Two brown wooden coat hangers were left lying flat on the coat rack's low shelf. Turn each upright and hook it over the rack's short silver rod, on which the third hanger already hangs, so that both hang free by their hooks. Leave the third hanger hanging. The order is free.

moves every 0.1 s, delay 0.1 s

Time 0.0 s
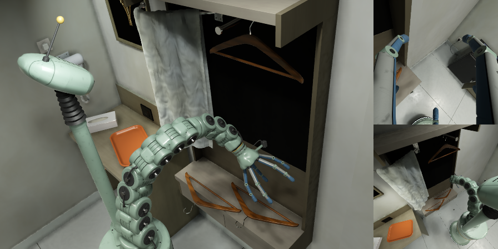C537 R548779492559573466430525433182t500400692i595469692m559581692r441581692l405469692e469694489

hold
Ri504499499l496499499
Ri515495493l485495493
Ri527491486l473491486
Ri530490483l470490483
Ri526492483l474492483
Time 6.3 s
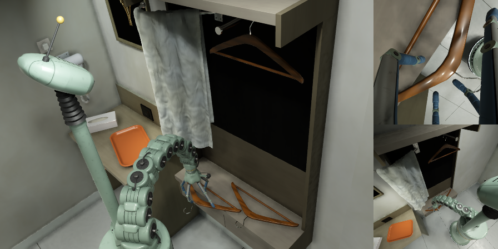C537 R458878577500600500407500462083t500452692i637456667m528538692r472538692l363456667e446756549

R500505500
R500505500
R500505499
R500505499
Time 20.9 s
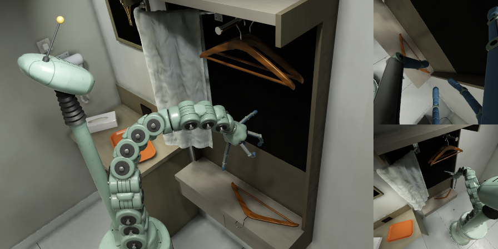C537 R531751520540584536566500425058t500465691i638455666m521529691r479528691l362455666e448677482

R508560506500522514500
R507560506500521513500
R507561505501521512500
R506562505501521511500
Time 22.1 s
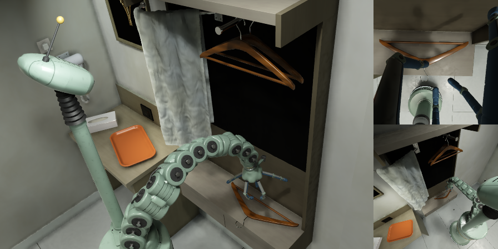C537 R535830527512599510479512403058t500465691i638455666m521529691r479528691l362455666e487725497

R499559512497513505500
R499558510497511505500
R499554509497509504500e518553508
R499548505497507503500e512548507
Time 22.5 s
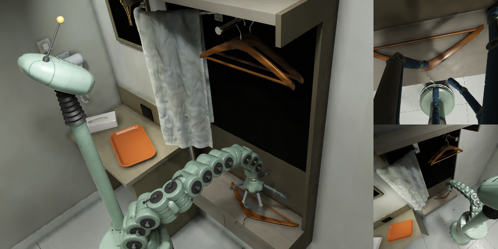C537 R534855532504600504460505408058t500465691i638455666m521529691r479528691l362455666e499746500

R499539503498504501500e506537506
R500529503499502500500e502526505
R500518501499501500500e502517502
R501510500
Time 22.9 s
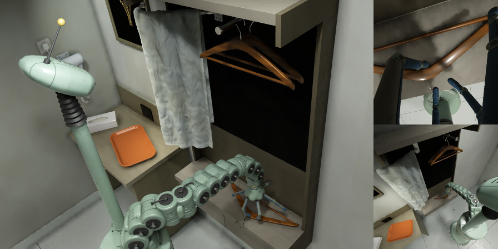C537 R534872533500600501454500411058t500465691i638455666m521529691r479528691l362455666e502764503

hold
hold
hold
hold
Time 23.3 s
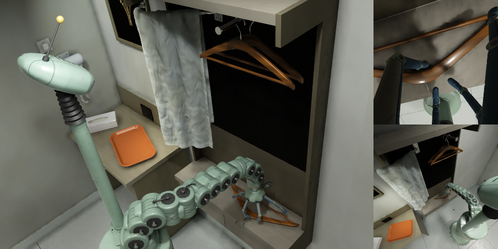C537 R534874533500600500453500411058t500465691i638455666m521529691r479528691l362455666e503766503

R500503500
R499506500
R499509500
R500511499e501506503
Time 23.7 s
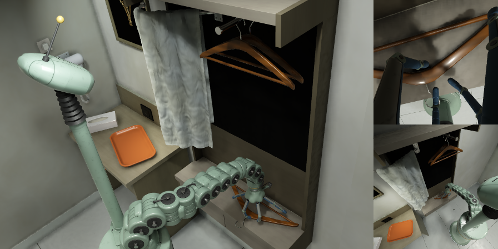C537 R534876533500600500453500411058t500465691i638455666m521529691r479528691l362455666e503767503

R500512499e500504504
R500509500
R500505500
R499506499
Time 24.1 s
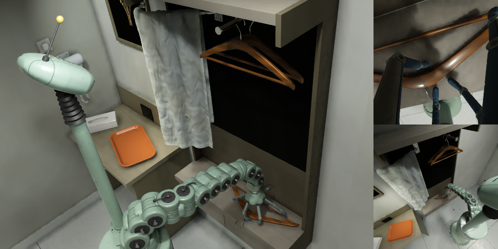C537 R534880533500600500453500412058t500465691i638455666m521529691r479528691l362455666e503769504

hold
hold
Rt500505500m497496500r503496500
Rt500511500m494491500r506491500
R500501500t500512500m493490500r507491500
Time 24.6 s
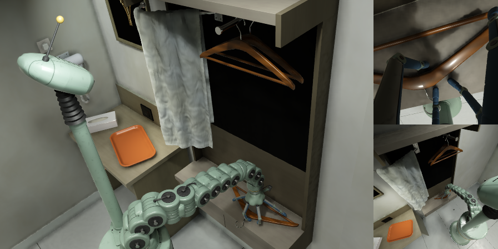C537 R534880533500600500453500411053t500468691i638455666m520527691r481527691l362455666e503771504

Rt500512500m493491500r507491500
Rt500512500m493491500r507491500
Rt500502500m500500499r501499500
Rt500516493i496501504m493490495r509487494l504501504
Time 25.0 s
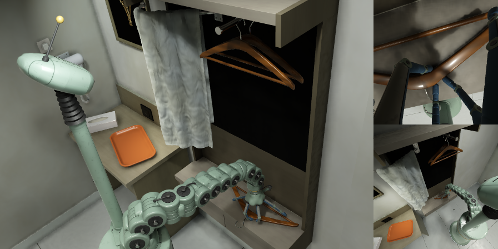C537 R534880533500600500454500411033t500478693i638455666m513517692r485520693l362455666e503770504

Rt500532484i491503508m484478488r518476487l509503508
Rt500542476m478471483r524468481
Ri491503507m480472484r522469483l509503507
Rt500543476i491503507m480472484r522469483l509503507
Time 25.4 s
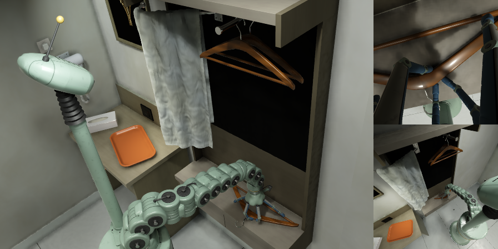C537 R534881533500600500454500411029t500479691i630458673m511515690r487518690l370458673e503771504

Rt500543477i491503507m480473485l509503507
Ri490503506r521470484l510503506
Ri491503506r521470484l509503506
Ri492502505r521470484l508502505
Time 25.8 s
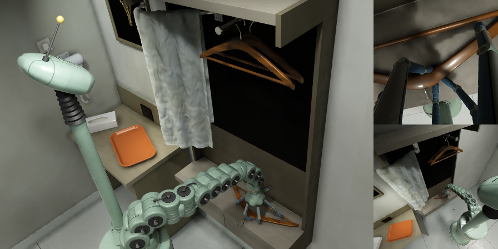C537 R534881533500600500454500411029t500479691i617462682m511515690r487518690l383462682e503771504

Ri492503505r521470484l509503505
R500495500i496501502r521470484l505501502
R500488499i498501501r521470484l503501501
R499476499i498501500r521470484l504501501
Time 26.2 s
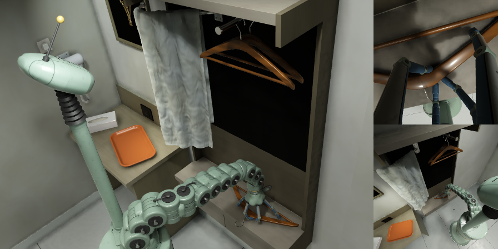C537 R534879533500600500454500411029t500479691i609464687m511515690r487518690l392465687e503770504

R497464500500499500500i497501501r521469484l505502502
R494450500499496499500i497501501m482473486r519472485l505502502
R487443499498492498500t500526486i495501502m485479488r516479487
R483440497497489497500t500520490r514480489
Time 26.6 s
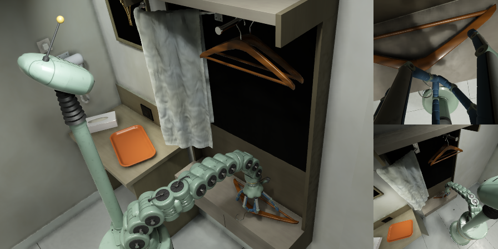C537 R532866533501600500456500410000t500501681i607465688m504506686r496506686l396466689e500756505

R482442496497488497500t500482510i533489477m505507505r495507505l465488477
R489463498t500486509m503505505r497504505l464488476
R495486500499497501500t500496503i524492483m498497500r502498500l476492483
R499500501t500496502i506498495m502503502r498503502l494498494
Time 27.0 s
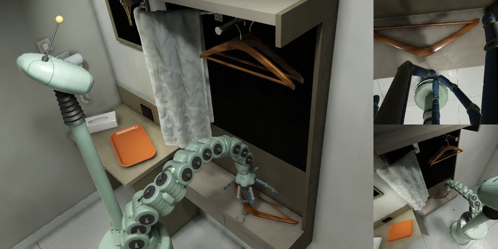C537 R526844531506600497468499405012t500488690i635456668m507510691r493510690l365456669e489733508

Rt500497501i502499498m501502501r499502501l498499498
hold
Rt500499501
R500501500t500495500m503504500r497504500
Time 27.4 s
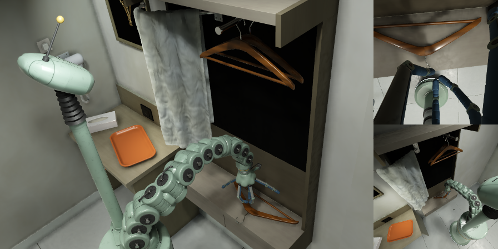C537 R526844531505600497469498405014t500487691i638455666m507510691r492511691l362455665e489734508

R502503502500501500500t500490500m506509500r494508500
R505506504501503501500t500485500m509512500r491512500
R509512507501506501500t500484500m510514500r490514500
R512518509501508501500t500488500
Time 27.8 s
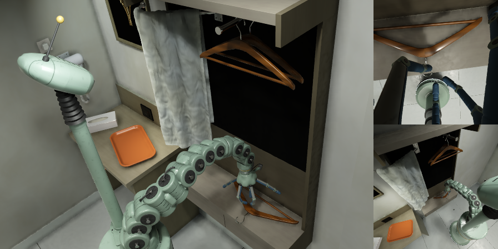C537 R527846532504600498466499406039t500474691i638455665m515520691r485521691l362455665e491736507

R513524511502509502500m504506500
R515526512502508502500
R511530509502507501500
R509532507501506501500
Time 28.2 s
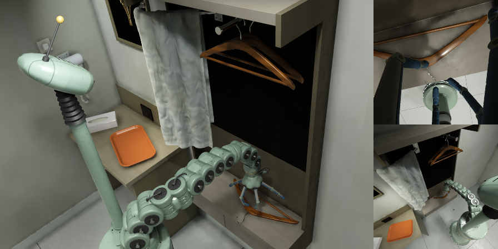C537 R533856537500600498455499411058t500465691i638455665m521528691r480528691l362455665e499748507

R507531506501504500500
R504532503501503500500
R500527501
R500520500
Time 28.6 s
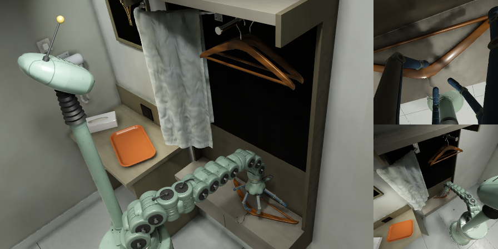C537 R535869539499600500450499414058t500465691i638455665m521528691r480528691l362455665e502763508

R500514500
R500508500
R500503500
Re498496505
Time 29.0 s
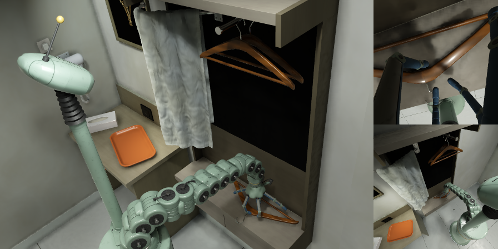C537 R535874539500600500450500414058t500465691i638455665m521528691r480528691l362455665e503769508

Re498495505
hold
hold
R500503500
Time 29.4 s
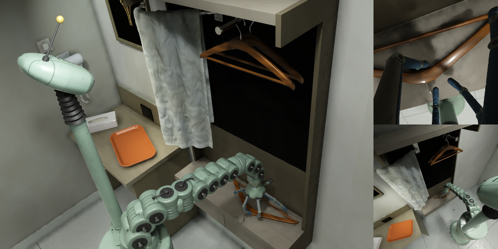C537 R535874539500600500450500414058t500465691i638455665m521528691r480528691l362455665e502767509

R500506500
R499510500
R499512499
R500511500e499506504
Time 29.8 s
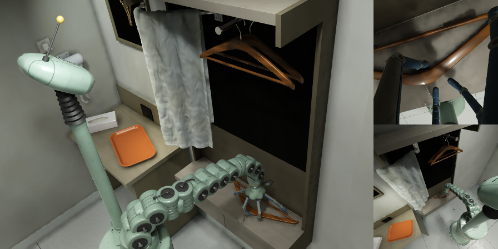C537 R535877539500600500450500414058t500465691i638455665m521528691r480528691l362455665e502769509

R501509500e499505504
R501505500e499502506
R501503500
R500501501
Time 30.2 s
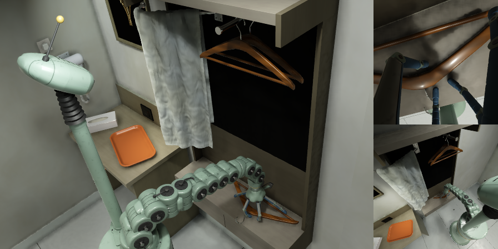C537 R535880538499600500450500414057t500465691i638455665m520528691r480528691l362455665e502772511

hold
Rr499501501
hold
Rm501501501
Rt500505500m497496500r503496500
Rt500510500m494492500r506492500
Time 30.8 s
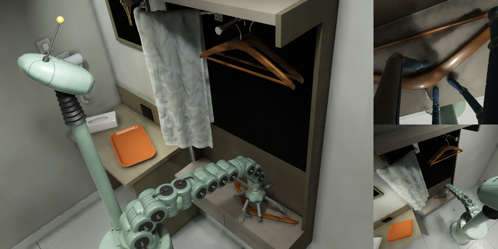C537 R535880538500600500450499414058t500465691i638455665m521528691r480528691l362455665e502772512

Rt500511500m493490500r507490500
Rt500511500m493491500r507491500
Rt500511500m493491500r507491500
Rt500501500m499498500r500499500
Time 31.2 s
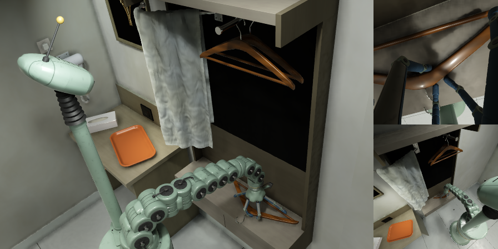C537 R535880538500600500450499414036t500476691i638455665m514519691r486520691l362455665e502772512

Rt500515493i496501504m493491495r509488494l504501504
Rt500531484i492503507m485480488r517476487l509503508
Rt500542477i491503508m480472483r523468482
Ri491503507m481474485r522470484l509503507
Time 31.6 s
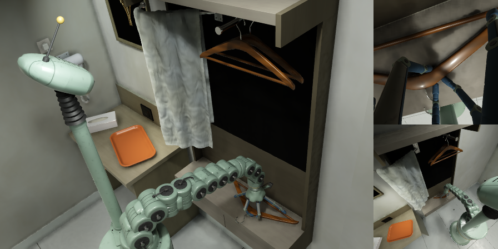C537 R535881539500600500450500414030t500478691i634456669m511515690r487518690l365456669e502772512

Rt500542478i491503507l509503507
Rt500541479i491503507l509503507
Ri490503506r520471484l510503506
Ri490503506r520471484l510503506
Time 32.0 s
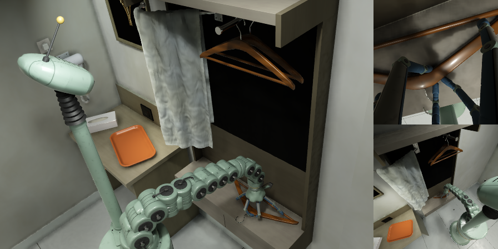C537 R535881539500600500450500414028t500478690i623460678m510514689r488517690l377460679e502772511

Ri490503506r520471484l509503505
R500499500i490503505r520471484l510503505
R500495500i491503505r520471484l508503504
R500488500i494502503r520471484l507502503
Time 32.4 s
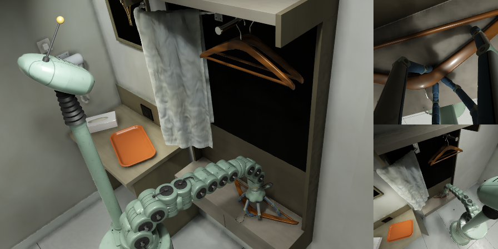C537 R535881538500600500450500414028t500478690i610464686m510514689r488517690l390464686e502772511

R500476500i496501502m482474486r520471484l504501502
R498466499500499500500t500542478m482474486r520471484l503501501
R494455496500497499500m482474486r520470484
R490448493501494498500m483474486r519470484
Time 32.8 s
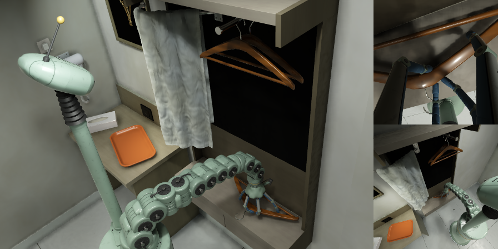C537 R535872538500600500450500413028t500478690i603466689m510514689r488517690l397466689e501763512

R486445489500491498500m483474486r519470484
R484445488500489497500m483474486r519470484
R481444488500487497500m483474486r519470484
R480442488500485496500m483474486r519470484
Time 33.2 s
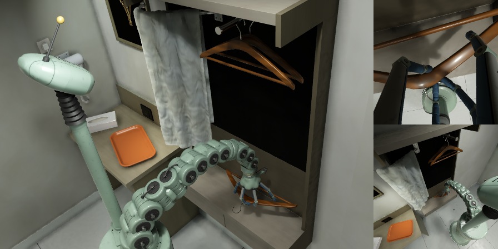C537 R530850535505600501460503408028t500478690i603467689m510514689r488517690l398467689e494737510

R479441489500484495500m483474486r519470484
R479441489500483494500m483474487r519470484
R479440491500481493500m483474487r519470484
R479440492500480493500m483474487r519470484
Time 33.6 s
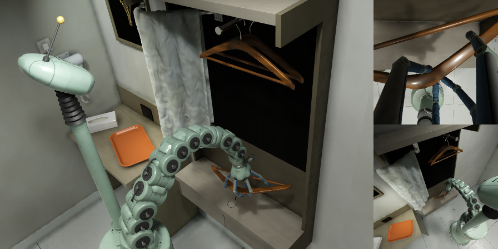C537 R522825530513599504482507402028t500478690i603467689m510514689r488517690l398467689e479712505

R479439493499479492500m483474487r519470484
R480439494499478490500m484474487r518469484
R482439496500477489500m484474486r518469484
R484439498500476488500m484474487r518469484
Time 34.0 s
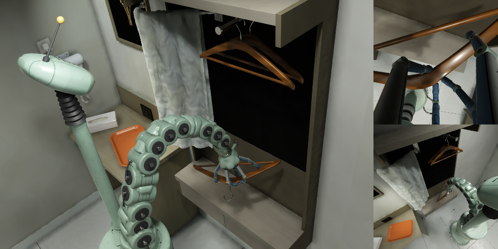C537 R514800527524596510513507401028t500478690i603467689m510514690r488517690l398467689e459692497

R487440500499475486500m484474487r518469484
R488441501498474485500m484474487r518469484
R489444501497474484500m484474487r518469484
R491444502496475483500m484474487r518469484
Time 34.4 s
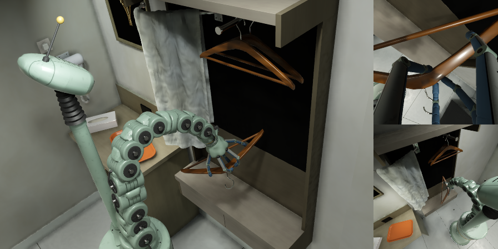C537 R509775527538590521548500412028t500478690i603467689m510514690r488517690l398467689e441679484

R491445504496475482500m484474487r518469484
R492446505495476481500m484474487r518469484e475485470
R494446505494477480500m484474487r518469484e477488472
R494447506494477479500m485474487r517469484
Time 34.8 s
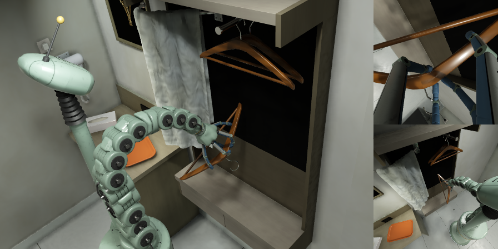C537 R506751529552580532573478436028t500478690i603467689m510514690r488517690l398467689e428671471

R494447506493478478500m485474487r517469484
R494448506492479477500m485474487r517468484
R494447507492480477500m485474487r517468484
R494447506492481476500m485474487r517468484
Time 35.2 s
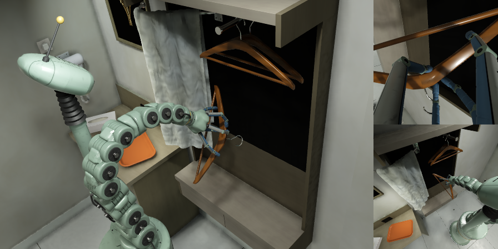C537 R504728532563565542578448465028t500478690i603467689m510514690r488517690l398467689e419668461

R494447505491483475500m485474487r517468484
R493447505491484475500m485474487r517468484
R492447503490485474500m485474487r517468484
R493448502490486474500m485474487r516468484
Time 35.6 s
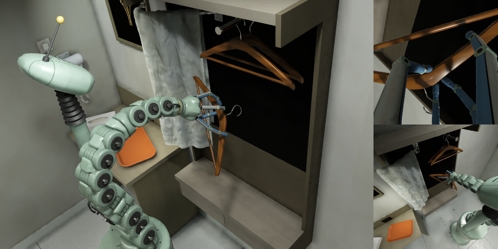C537 R502704536571547552559420492028t500478690i603467689m510514690r488517690l398467689e413666454

R493448503490488473500m485474487r516468484
R494447502490489472500m485474487r516468484
R495445501491491472500m486474487r516468484
R497445500491493473500m486474487r516468484
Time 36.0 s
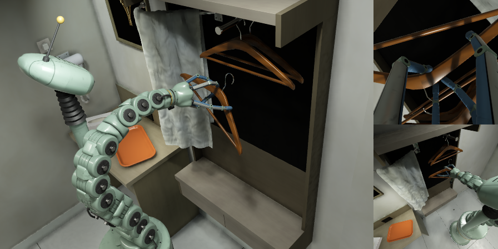C537 R499681537575527560523404515028t500478690i603467689m510514690r488517690l398467689e409666448

R500447501492495475500m486474487r516468484e503496494
R502449502494496478500m486473487r516468484e507496497
R503457503497498484500m486473487r516468484e507496501
R503467504499500490500m486473487r516468484e507496504
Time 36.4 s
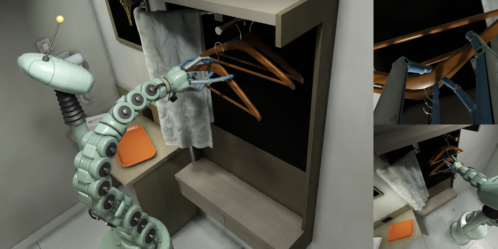C537 R499657538576508565487405527028t500478690i603467689m510514690r488517690l398467689e411664445

R503476503500500494500m486473487r515468484e505496504
R503486501m486473487r515467484e503498503
R502495501m486473487r515467484e500500502
Rm486473487r515467484e499500501
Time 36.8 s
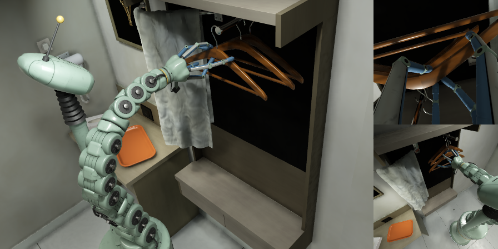C537 R500646539576502565478407529028t500478690i603467689m510514690r488517690l398467689e414662446

R500500500501500499500t500543477m487473487r515467484
Rm487473487r515467484
Rm487473488r515467484
Rm487473488r515467484
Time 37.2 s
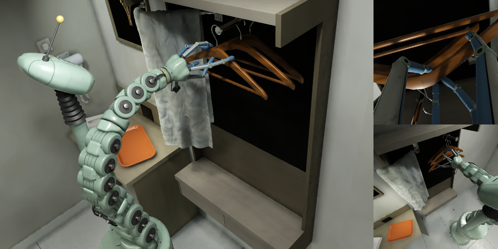C537 R500646539576501565477407528028t500478690i603467689m511514690r488517690l398467689e413662446

R500498500m487473487r515467483
R501495499m487473487r515467484
R502491497500499499500m487473487r515467484
R503487496500499498500m487473487r515467484
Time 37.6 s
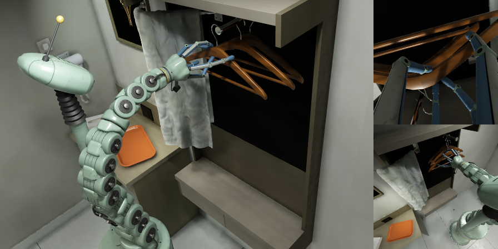C537 R501645539576501565477407528028t500478690i603467689m511515690r488517690l398467689e414662446

R503485495500499498500m487473487r514467484
R503485495m487472487r514466484
R504486495m487472487r514466484
R505485495m487472487r514466484
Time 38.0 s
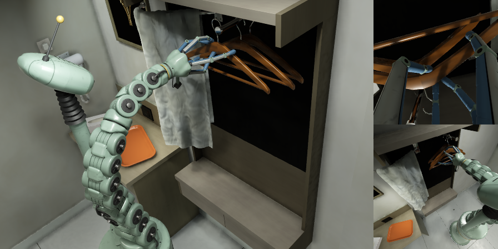C537 R502639537575500566475407527028t500478690i603467689m511515690r488517690l398467689e418661444

R506486493m487472487r514466484
R508490490m487472487r514466484
R509495489m488472487r514466484
R510501490m488472487r514466484
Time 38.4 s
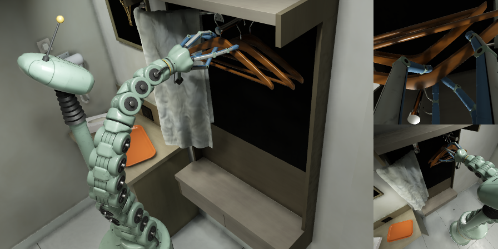C537 R505634534575500567475407527028t500478690i603467689m511515690r488517690l398467689e421661443

R511506492m488472487r514466484
R511510496m488472487r514466484
R510512500m488472487r514466484
R509512503m488472487r514466484
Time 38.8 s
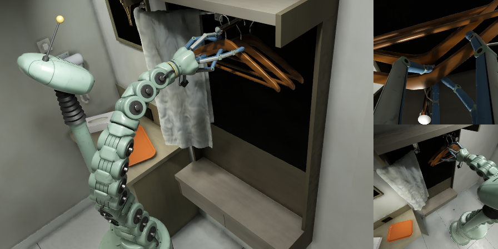C537 R509636531575499566475407527028t500478690i603467689m511515690r488517690l398467689e424662440

R507510503m488472487r513466484
R505508502m488472487r513466484
R503506501m488472487r513466484
R501504501m488472488r513466484
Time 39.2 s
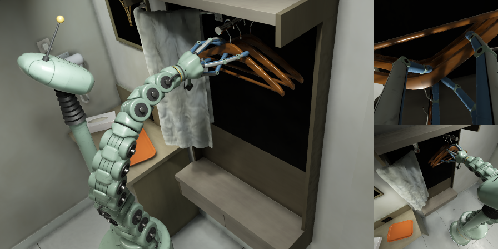C537 R512640532575499566475407527028t500478690i603467689m511515690r488517690l398467689e425663441

Rm489472488r513466484
Rm489472488r513466484
Rm489472487r513466484
Rm489472487r513466484
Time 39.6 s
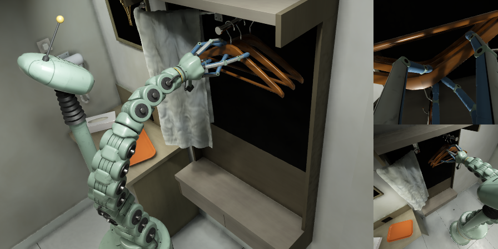C537 R512641532575499566475407527028t500478690i603467689m511515690r488517690l398467689e425663441

Rm489472487r513466484
R500501500t500533484m491479491r512476489
Rt500512496m497493498r503491497
R500501500t500499500m500501500r500501500
R499501500t500499500m501501500r499501500
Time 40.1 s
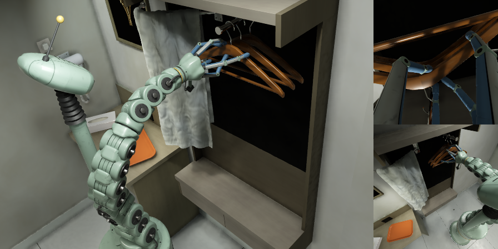C537 R513642532575499566475407527029t500478690i603467689m511515690r488517690l398467689e425663441

R499502499t500499500m501501500r499501500
R498502499t500499500m501502500r499501500
R498501498t500495500i506498497m504506500r497504500l493498497
R496500497t500489500i519494489m508512500r493509500l479493489
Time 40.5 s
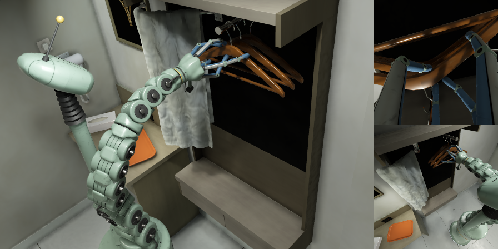C537 R512642532575499566475407527035t500475691i603467689m512517691r486520691l398467689e424663441

R494501495t500491500i520494489l476492486
R490502491i519494487m504506501l479493486
R485503487i517495487r499501501l485495488
R480507481499500502500i513496489l490497491
